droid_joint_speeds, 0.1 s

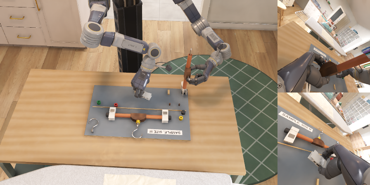R joints 18 93 -112 88 68 -92 116, 499 -158 84, -16 -6 -99, 69 -72 -7, 24, tips 16 28 124, 24 67 125, 7 66 125, -10 42 57, -22 42 51. L joints 48 39 -54 73 101 -70 21, 537 83 163, -28 -94 -17, -94 24 25, 34, tips 15 -22 124, 23 -72 125, 6 -70 125, -10 -43 56, -22 -42 51. Torso joints 586. Base. Camera 1444 -514 1266, -61 22 -76, 34 94 0

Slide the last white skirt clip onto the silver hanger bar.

[0.31, 0.30, 0.73, -0.09, 0.88, -0.02, -0.13, 0.90, 0.000, 0.000, 0.000, 0.000, 0.000, 0.000, 0.000, 0.000, 0.000, 0.000, 0.000, 0.000, 0.000, 0.000, 0.000, 0.00, 0.01, 0.00, 0.00, 0.00, 0.00, 0.01, 0.80, 0.000, 0.000, 0.000, 0.000, 0.000, 0.000, 0.000, 0.000, 0.000, 0.000, 0.000, 0.000, 0.000, 0.000, 0.000, -0.006, 0.000, 0.000, 0.00]
